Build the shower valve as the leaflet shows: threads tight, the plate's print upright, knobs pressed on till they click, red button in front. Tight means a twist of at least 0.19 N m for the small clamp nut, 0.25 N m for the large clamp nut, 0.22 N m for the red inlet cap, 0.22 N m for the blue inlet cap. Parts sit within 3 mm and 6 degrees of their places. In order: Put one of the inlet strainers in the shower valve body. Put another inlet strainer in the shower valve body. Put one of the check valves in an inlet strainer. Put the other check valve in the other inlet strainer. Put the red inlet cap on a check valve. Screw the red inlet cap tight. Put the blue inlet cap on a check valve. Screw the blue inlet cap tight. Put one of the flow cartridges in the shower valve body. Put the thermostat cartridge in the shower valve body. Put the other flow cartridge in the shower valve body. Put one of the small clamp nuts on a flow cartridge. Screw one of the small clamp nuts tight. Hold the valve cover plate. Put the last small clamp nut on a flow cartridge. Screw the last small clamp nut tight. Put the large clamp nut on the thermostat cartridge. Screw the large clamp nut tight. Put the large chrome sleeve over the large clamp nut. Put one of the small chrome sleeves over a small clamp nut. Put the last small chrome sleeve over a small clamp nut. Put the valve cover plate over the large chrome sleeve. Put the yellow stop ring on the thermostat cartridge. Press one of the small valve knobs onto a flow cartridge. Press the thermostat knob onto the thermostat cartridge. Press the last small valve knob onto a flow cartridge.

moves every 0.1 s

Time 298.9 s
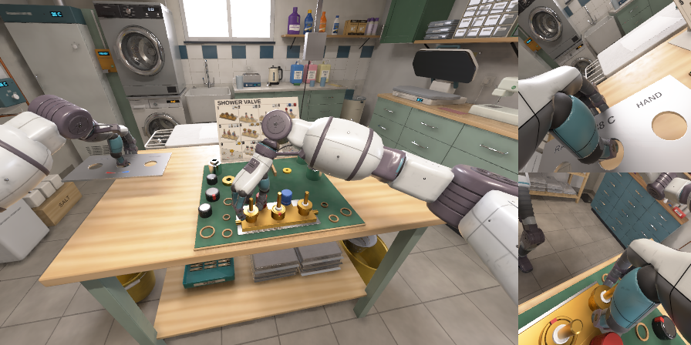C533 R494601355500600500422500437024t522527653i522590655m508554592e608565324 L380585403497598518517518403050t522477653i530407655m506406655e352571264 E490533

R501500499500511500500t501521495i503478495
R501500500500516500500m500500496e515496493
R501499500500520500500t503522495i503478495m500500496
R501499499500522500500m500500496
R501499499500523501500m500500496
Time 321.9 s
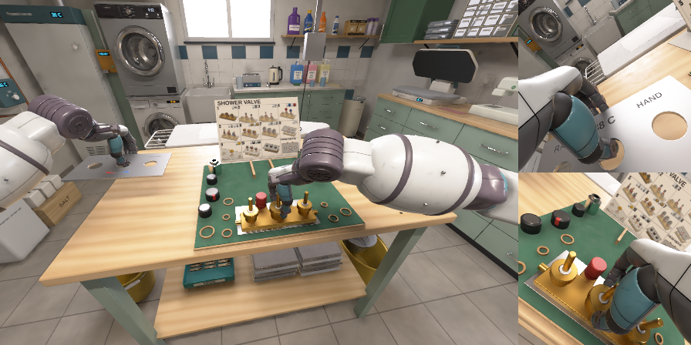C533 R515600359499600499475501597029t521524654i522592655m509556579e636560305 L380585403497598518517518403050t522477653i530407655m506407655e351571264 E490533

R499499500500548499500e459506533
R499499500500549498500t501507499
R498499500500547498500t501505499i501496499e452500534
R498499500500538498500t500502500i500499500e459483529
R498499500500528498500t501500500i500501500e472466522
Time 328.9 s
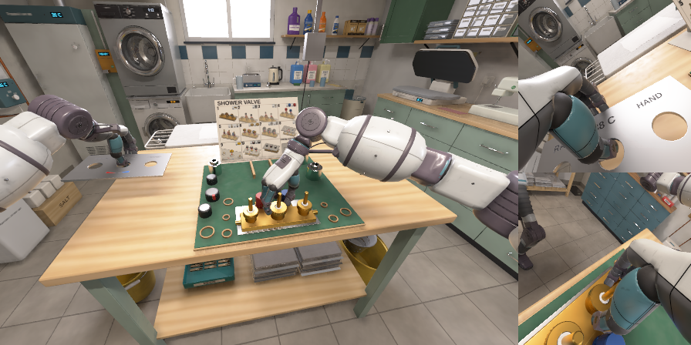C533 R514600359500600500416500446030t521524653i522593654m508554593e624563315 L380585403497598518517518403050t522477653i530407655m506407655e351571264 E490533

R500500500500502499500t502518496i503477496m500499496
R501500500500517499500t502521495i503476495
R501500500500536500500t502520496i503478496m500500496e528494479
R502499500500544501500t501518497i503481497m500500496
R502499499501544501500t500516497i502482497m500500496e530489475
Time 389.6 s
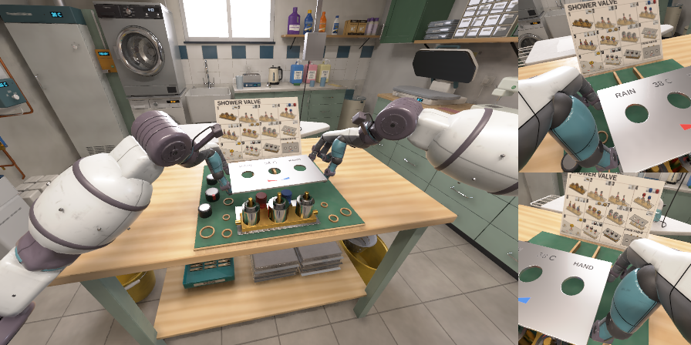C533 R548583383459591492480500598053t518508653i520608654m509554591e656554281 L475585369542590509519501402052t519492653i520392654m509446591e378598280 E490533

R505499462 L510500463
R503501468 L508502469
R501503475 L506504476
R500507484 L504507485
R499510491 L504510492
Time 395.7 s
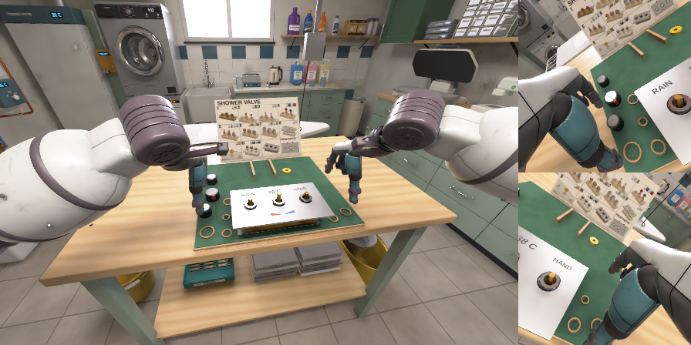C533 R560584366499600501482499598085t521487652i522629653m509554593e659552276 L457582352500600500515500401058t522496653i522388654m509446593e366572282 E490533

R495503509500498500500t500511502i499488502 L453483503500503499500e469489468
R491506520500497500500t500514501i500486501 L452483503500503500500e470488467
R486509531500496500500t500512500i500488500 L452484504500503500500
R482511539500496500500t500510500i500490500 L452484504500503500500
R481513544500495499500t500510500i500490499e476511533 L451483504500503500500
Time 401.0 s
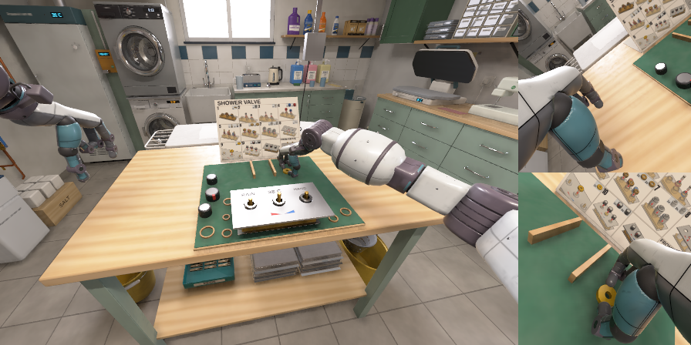C533 R531616431499600502455497589016t525532633i526583635m509554586e616572318 L397561356500600500501500400058t522496653i522388654m509446593e339558245 E490533

R500504500t500509497i502488496m500500496
hold
Rm500500496
hold
hold
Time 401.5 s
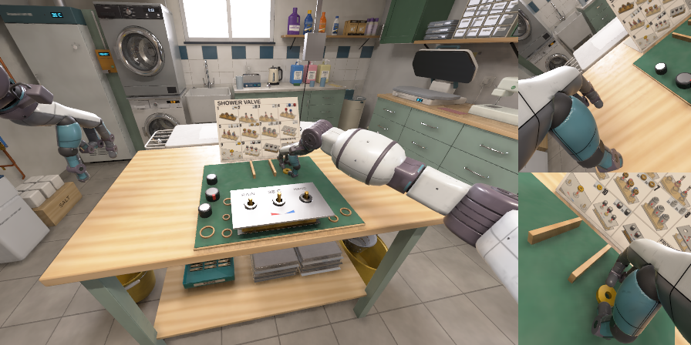C533 R531616431499600502455497589016t525532633i526583635m509554580e616572318 L397561356500600500501500400058t522496653i522388654m509446593e339558245 E490533

R500498501m500502499
R500494500500500500500
R499490499
R499488495
R497484485
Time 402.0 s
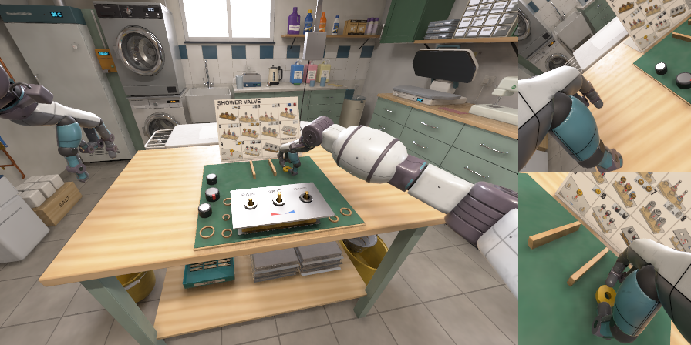C533 R531612430499600502455497589017t525532633i526583635m509556579e617571318 L397561356500600500501500400058t522496653i522388654m509446593e339558245 E490533

R495482475
R493480467
R492480463e518491490
R492480462
R492480461
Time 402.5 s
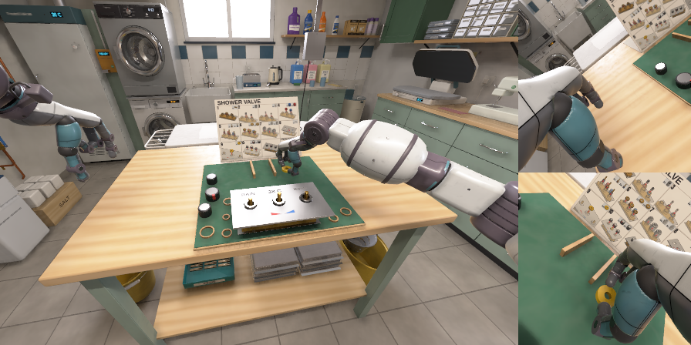C533 R527602412499600503455496589017t525532633i526583635m509556579e626567313 L397561356500600500501500400058t522496653i522388654m509446593e339558245 E490533

R492482461
R492482461
R492483460e512492492
R491483460e509491494
R492483460e509492494
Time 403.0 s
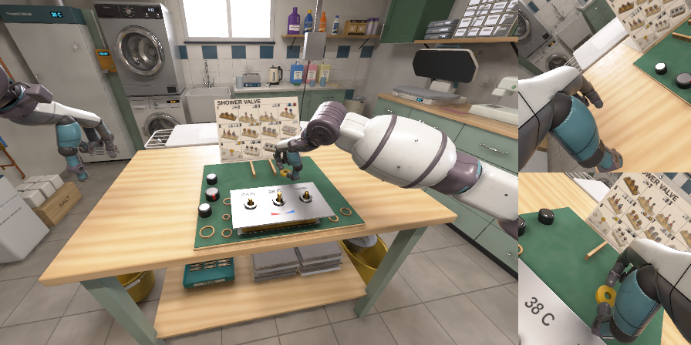C533 R523593391499600504455496589017t525532633i526583635m509556579e632564308 L397561356500600500501500400058t522496653i522388654m509446593e339558245 E490533

R491484460e509493494
R491485459e508492495
R491485459e505492497
R491487459
R492489461
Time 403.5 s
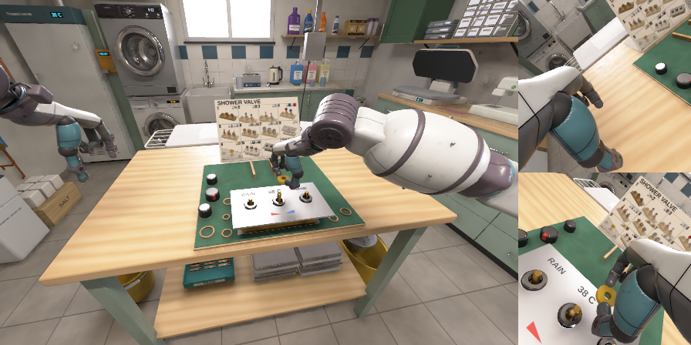C533 R518585368499600503455496589017t525532633i526583635m509556579e636561305 L397561356500600500501500400058t522496653i522388654m509446593e339558245 E490533

R494495469
R496501478
R498503489
hold
hold
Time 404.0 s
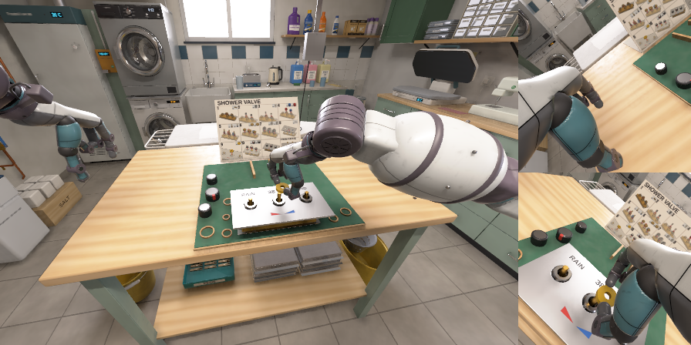C533 R516584358499600503455497589017t525532633i526583635m509556579e637561304 L397561356500600500501500400058t522496653i522388654m509446593e339558245 E490533

R499500500
hold
hold
R498505502498500502500
R495509503496500503500
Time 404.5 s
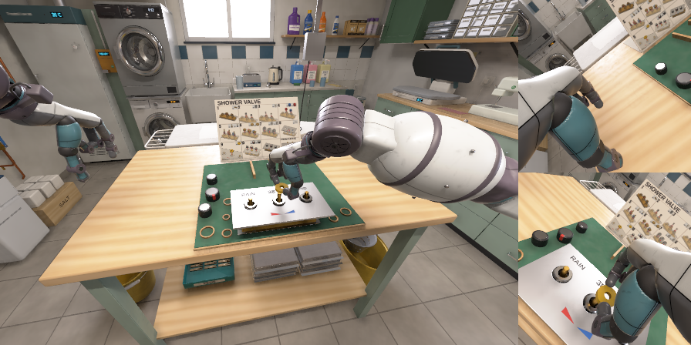C533 R516585358498600501455498589017t525532633i526583635m509556579e637561304 L397561356500600500501500400058t522496653i522388654m509446593e339558245 E490533

R496510502
R498508500499500501500
R499508500
R500509500
R500510500
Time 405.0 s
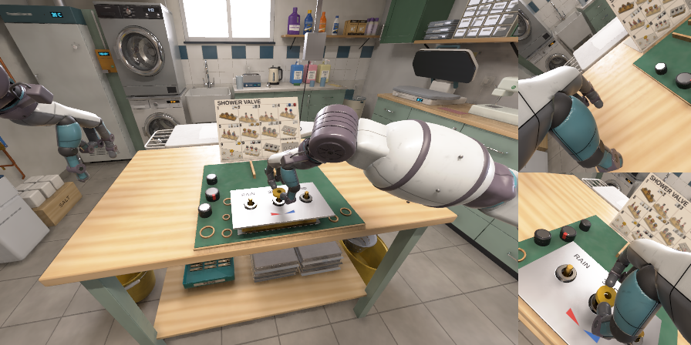C533 R514589359496600499455499589017t524532633i526583635m509556579e636564304 L397561356500600500501500400058t522496653i522388654m509446593e339558245 E490533

R500513499
R500512499
R500509499
R500505499
hold
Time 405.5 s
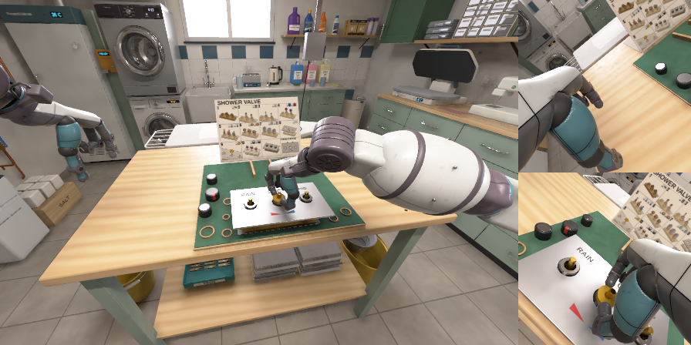C533 R514594359496600499455500590017t524532633i526583635m509556579e637566303 L397561356500600500501500400058t522496653i522388654m509446593e339558245 E490533

hold
hold
Rt501505499i501494498
Rt500499500i500499500
Ri500501500
Rt500499500
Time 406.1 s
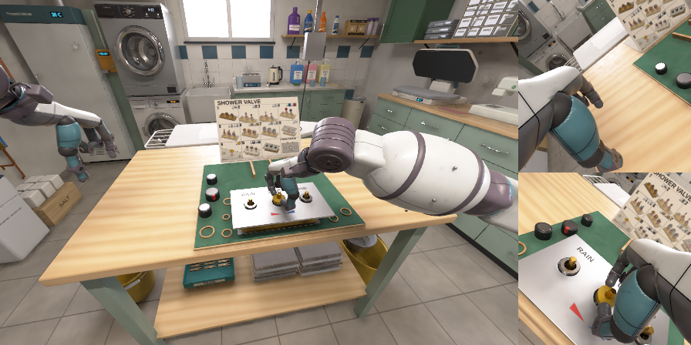C533 R514595359496600499455499590018t524531633i526584636m509556579e637566303 L397561356500600500501500400058t522496653i522388654m509446593e339558245 E490533

Rt500499500i500501500
Rt500498500i500501500
Rt500495500i499505500m500500501
Rt500493500i499509499m500499506
Rt500495500i499507499m500498509
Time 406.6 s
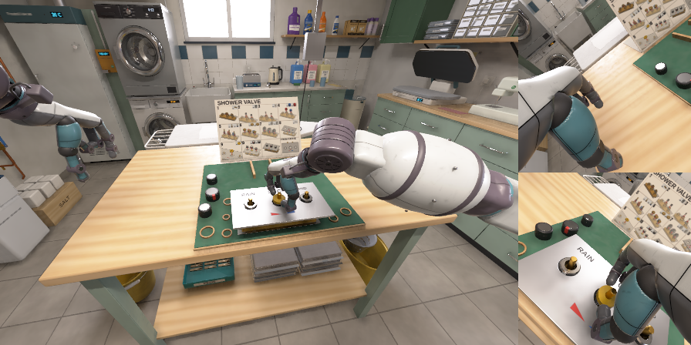C533 R514595359496600499455499589026t524526633i525590636m509556581e637566303 L397561356500600500501500400058t522496653i522388654m509446593e339558245 E490533

Ri500503499m500498509
Ri500499500m500500507
Rm500500505
R500495500m500501503e500494501
R500486501
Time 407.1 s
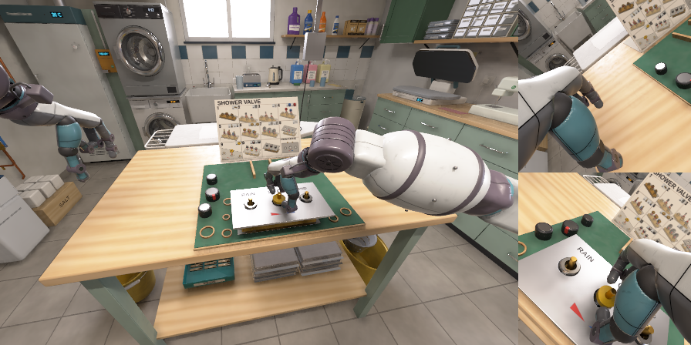C533 R514594359496600499455499590028t524524633i525592635m509554592e637565303 L397561356500600500501500400058t522496653i522388654m509446593e339558245 E490533

R500480500
R500481500
R500486500
R500494500
hold
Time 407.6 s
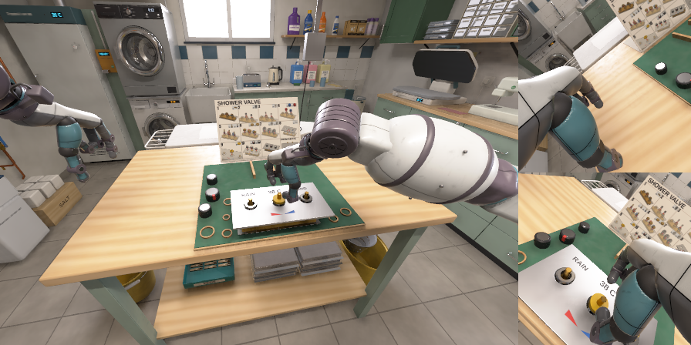C533 R514586359496600499455499589029t524524633i525592635m509555592e636562305 L397561356500600500501500400058t522496653i522388654m509446593e339558245 E490533

hold
Rt500500501i499501502
Rt501494509i498509511
Rt500481518i497523518
Rt502471518i498530515
Rt499471510i500524507
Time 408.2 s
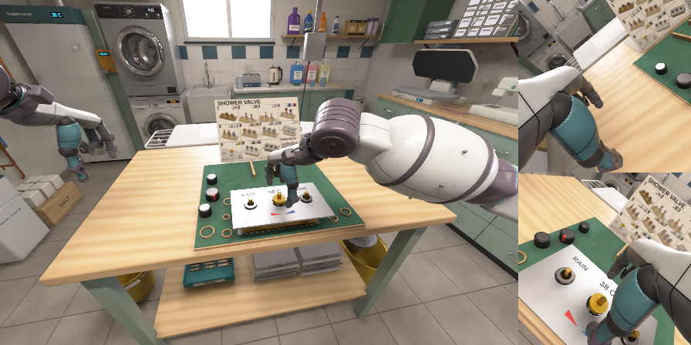C533 R514586359496600499455499589066t525501653i521621654m509555592e636562305 L397561356500600500501500400058t522496653i522388654m509446593e339558245 E490533

Rt498480502
Rt496490499i500506499
hold
hold
R489495501t500504501i500498501
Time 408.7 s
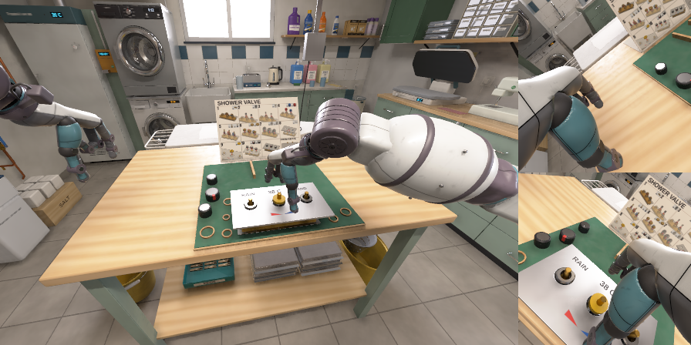C533 R514586359496600499455499590084t521487652i522628653m509555592e636562305 L397561356500600500501500400058t522496653i522388654m509446593e339558245 E490533

R477491502500501500500t500508501i500495501
R463490504t500511501i500492501e466498529
R452493505501501499500t500511501i500490501e457499534
R447495505t500511500i500490500e449500535
R446498504500500499500t500511500i500490500e447500532
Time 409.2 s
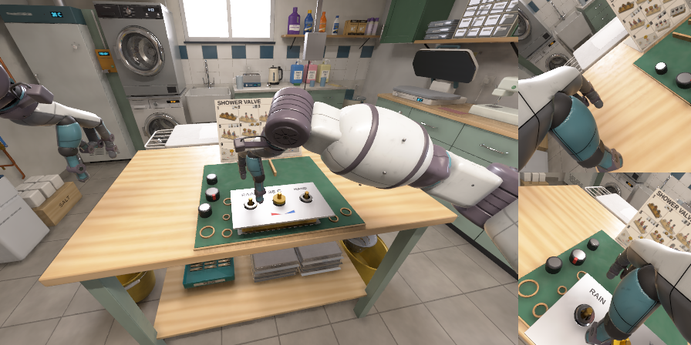C533 R491582361497600499457500590061t522503653i522614655m509555592e617562320 L397561356500600500501500400058t522496653i522388654m509446593e339558245 E490533

R446501504500500499500t500512500i500489500e448502528
R447505504501501499500t500511500i500489500e448502524
R448512504t500504500i500489500e449503520
R450518504t500503500i500495500
R458527503501500499500t500503500i500497500
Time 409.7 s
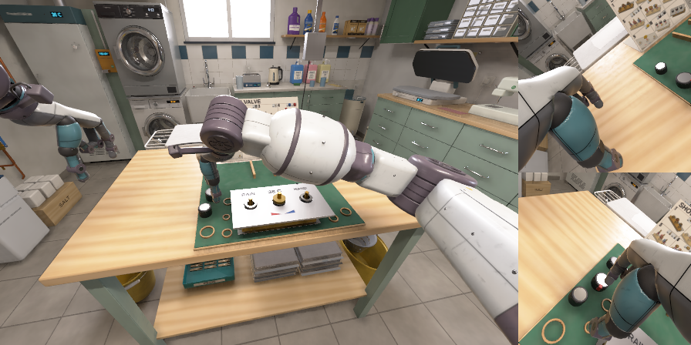C533 R463588363499600499458500591044t522513653i522600655m509555592e589564332 L397561356500600500501500400058t522496653i522388654m509446593e339558245 E490533

R469532502
R482530501501501500500t500502500i500496500
R493523501t500507500i500491500m500500497
R499513500t499500500i499500500m500500501
Rt499500500i500503500m500500501
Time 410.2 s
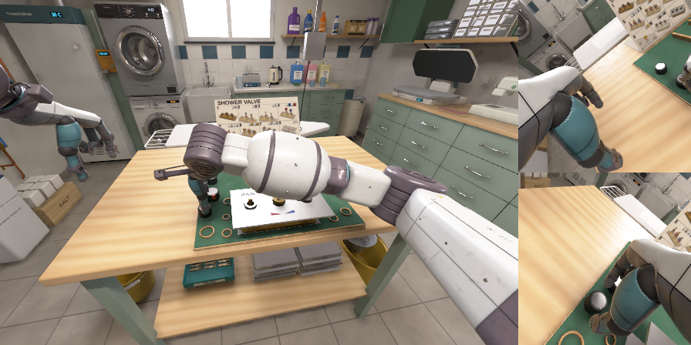C533 R456599364500600500458500591036t521518653i521596655m509555592e580571333 L397561356500600500501500400058t522496653i522388654m509446593e339558245 E490533

R501501500t500498500
Ri500502500
R500502501
R499508504e501500500
R498515507500499500500
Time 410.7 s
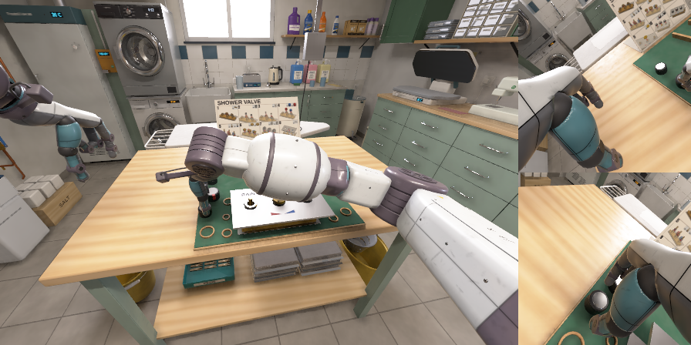C533 R456602365500600500458500591039t521517653i521599655m509555593e580571333 L397561356500600500501500400058t522496653i522388654m509446593e339558245 E490533

R499516506
R500515503
R500513501
R500511500
R500507500
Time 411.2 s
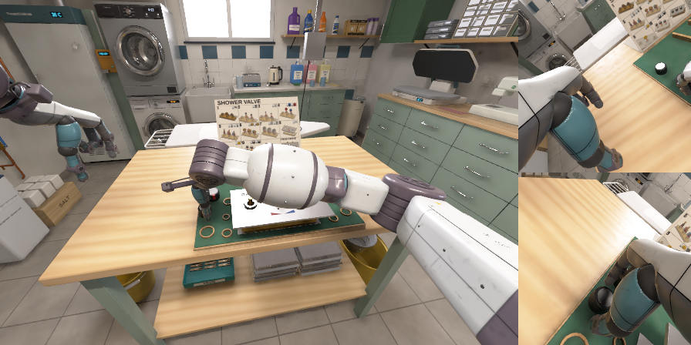C533 R456609366500600500458500591039t521517653i521599655m509555593e581575332 L397561356500600500501500400058t522496653i522388654m509446593e339558245 E490533

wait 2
Rt500502500i500498500
Rt500506500i500495500
Rt500509500i501492500
Rt500511500i501490500
Rt500511500i501489500
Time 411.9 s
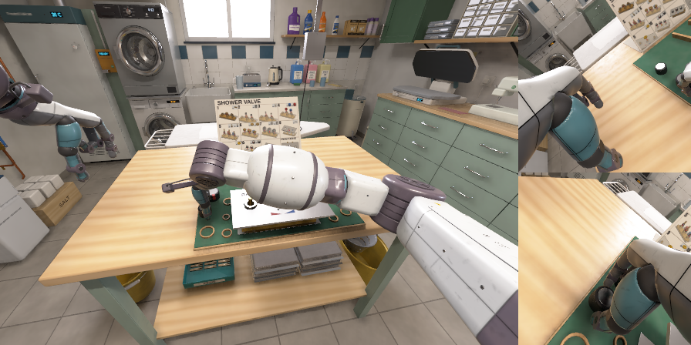C533 R455609367500600500458500591027t522525653i522592655m509555593e581575332 L397561356500600500501500400058t522496653i522388654m509446593e339558245 E490533

Rt500510500i501490500
Rt500503499i500495499m500500499
Rt501510497i502488497m500500496
Rt502519494i503479494
Rt502522494m500500496
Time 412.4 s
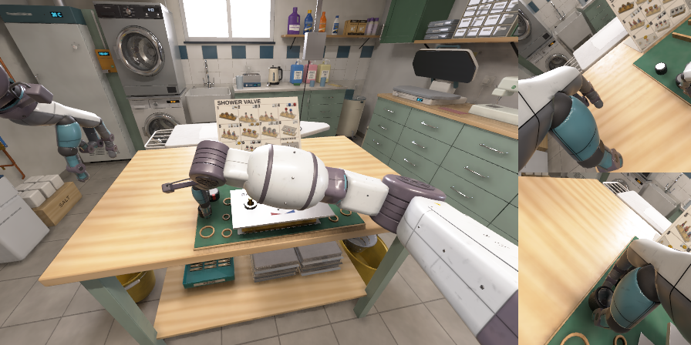C533 R455609367500600500458500591020t521529653i523585654m509555590e581575332 L397561356500600500501500400058t522496653i522388654m509446593e339558245 E490533

R500498500t502524494i503478494m500500496
R500489500m500500496
R502478499m500500496
R510467497t503523494m500500496e508481503
R520460494e516477501
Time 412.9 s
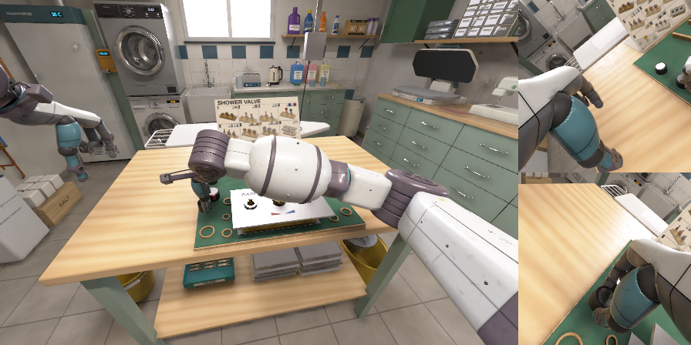C533 R457601366500600500458500591020t521530653i523585654m509555584e582571332 L397561356500600500501500400058t522496653i522388654m509446593e339558245 E490533

R530460492m500500496e524478498
R538465490e533482494
R544470488e538485490
R546473488m500501498e540486487
R546478488e542488484
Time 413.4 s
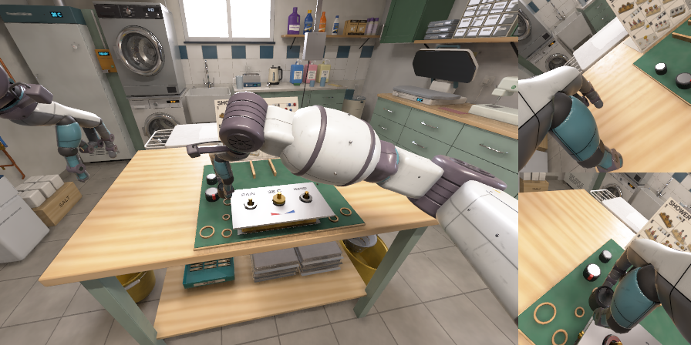C533 R478582360499600501458499591020t521530653i523585654m509555580e600561328 L397561356500600500501500400058t522496653i522388654m509446593e339558245 E490533

R543484488
R534492490
R524498493
R512501497
hold
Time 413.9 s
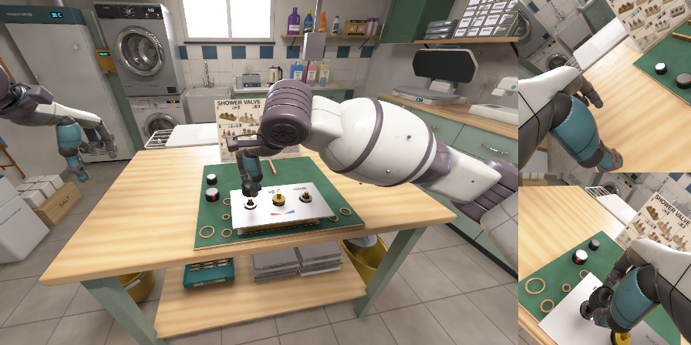C533 R493578356499600500458499591020t521530653i523585654m509556579e615560321 L397561356500600500501500400058t522496653i522388654m509446593e339558245 E490533

hold
hold
R500507500499500500500
R501513500498500501500
R501513500
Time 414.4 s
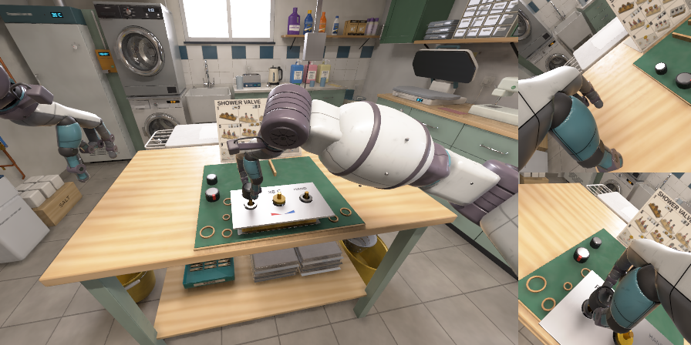C533 R494581356499600498457501590020t521530653i523585654m509556579e616561321 L397561356500600500501500400058t522496653i522388654m509446593e339558245 E490533

R501510500t504523494
R500508500
R499507500
R499506499
R500506499
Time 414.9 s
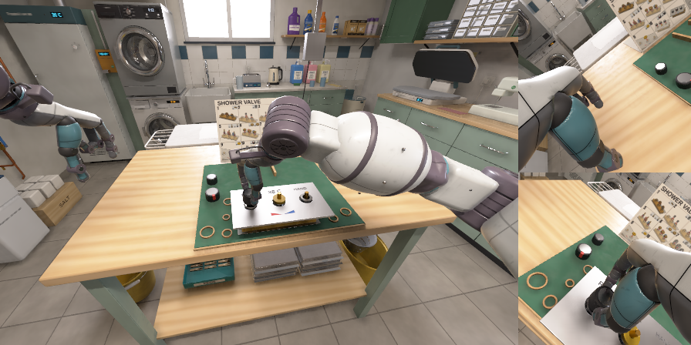C533 R494586355499600498458501591020t522530653i523585654m509556579e616564320 L397561356500600500501500400058t522496653i522388654m509446593e339558245 E490533

R501506500
R500506500
R500506500
R500506500e502499499
hold
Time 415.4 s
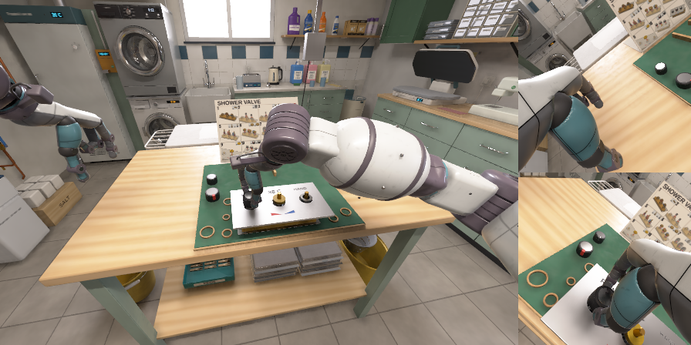C533 R494588356499600498458501591020t522530653i523585654m509556579e617565319 L397561356500600500501500400058t522496653i522388654m509446593e339558245 E490533

hold
R500504500
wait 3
R500500500
R500498500
R500498500
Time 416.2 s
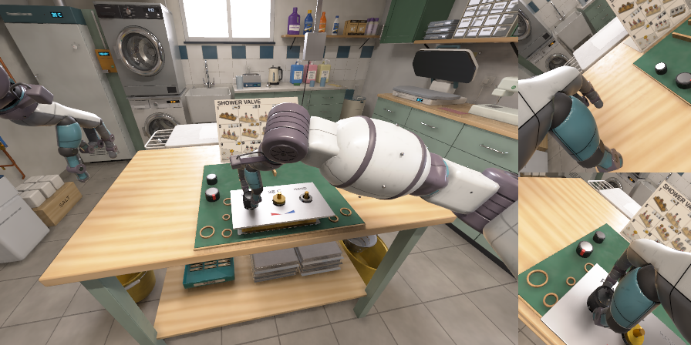C533 R494588355499600498458501591020t522530653i523585654m509556579e617564319 L397561356500600500501500400058t522496653i522388654m509446593e339558245 E490533

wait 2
Rt502512498i502489498
Rt500499500i500499500
Ri500501500
hold
Rt500500499i500501500
Rt500499500
Rt500495500i499504500m500500501
Rt500491500i499509499m500499506
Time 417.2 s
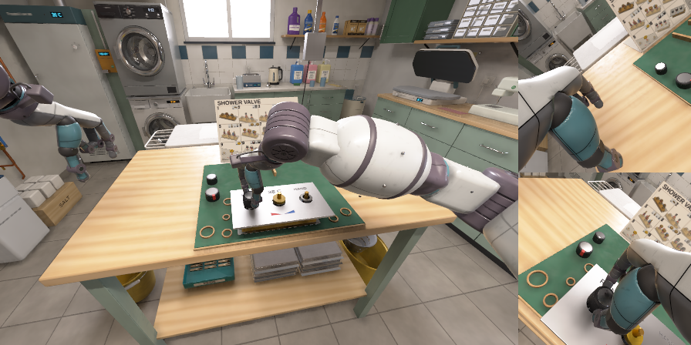C533 R494588356499600498458501591025t521527653i522589655m509556579e617564319 L397561356500600500501500400058t522496653i522388654m509446593e339558245 E490533

Rt500493501i499508500m500500507
Rt500496500i500504500m500500507
Rm500500507
Ri500499500m500499506
R500494500m500499505
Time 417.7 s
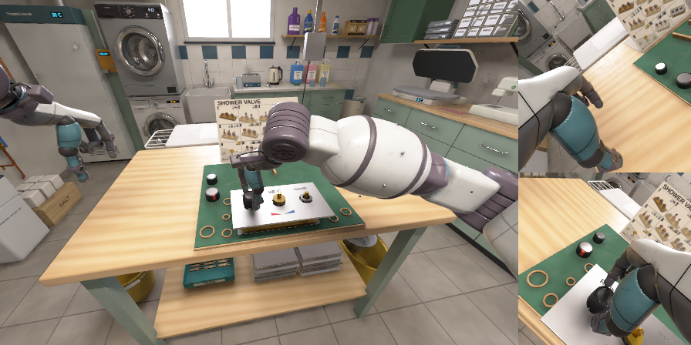C533 R494588356499600498458501591035t521520653i522596655m509555590e617564319 L397561356500600500501500400058t522496653i522388654m509446593e339558245 E490533

R500485500
R497477503500498500500t500496500i500504500m500500502
R491474507500495500500t500493500i500507500
R480480517500490500500i500507500
R468492527501486500500
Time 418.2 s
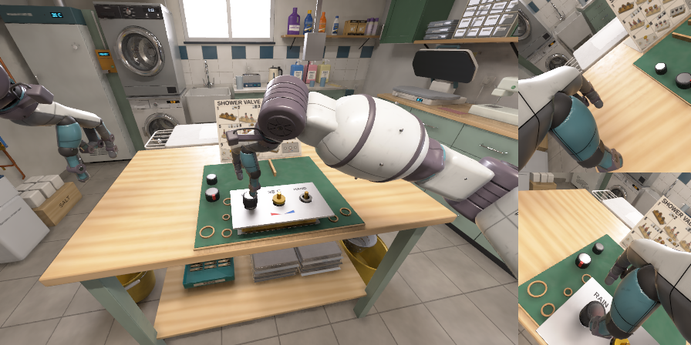C533 R489577359499600498450501587043t521515653i521602655m509554593e612560323 L397561356500600500501500400058t522496653i522388654m509446593e339558245 E490533

R461503533501485500500e468500516
R460512535501484500500
R461518534501484500500
R463525532501484501500
R467530528502484501500
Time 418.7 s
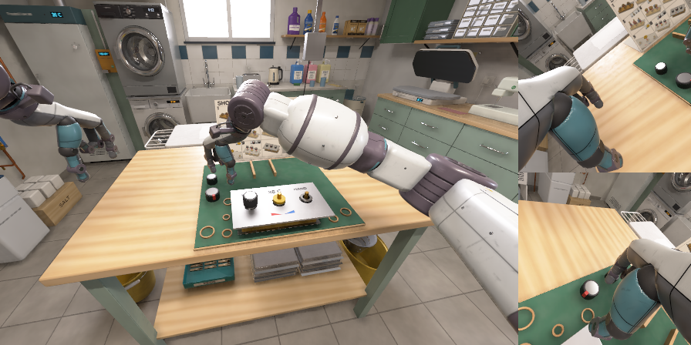C533 R468583377500600498427502568045t521513653i521603655m509554593e593563331 L397561356500600500501500400058t522496653i522388654m509446593e339558245 E490533

R472536524502485501500
R480535518501487501500
R490530509501490501500e494513499
R497519503502494501500
hold
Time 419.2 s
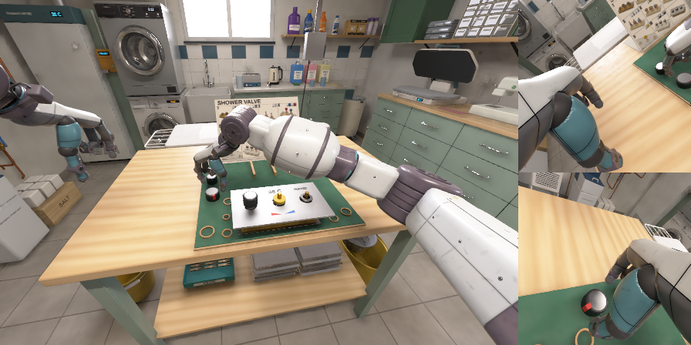C533 R459599385500600500414500550045t521513653i521603655m509554593e586570332 L397561356500600500501500400058t522496653i522388654m509446593e339558245 E490533

R500501500
hold
hold
R497509502499500500500
R494517504
